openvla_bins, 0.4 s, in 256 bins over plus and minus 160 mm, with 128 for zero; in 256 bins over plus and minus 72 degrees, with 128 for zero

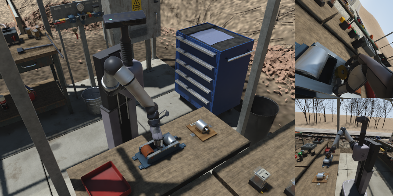R 63 248 1258, 5 81 59, 20 57 -80, 28, tips 13 11 90, 13 68 91, 5 36 62, -8 33 55. Base. Camera 1870, -4 -81 -59

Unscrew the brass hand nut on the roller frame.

127 127 129 132 191 175 90 128 128 128 128 128 128 128 128 128 128 128 128 128 128 128
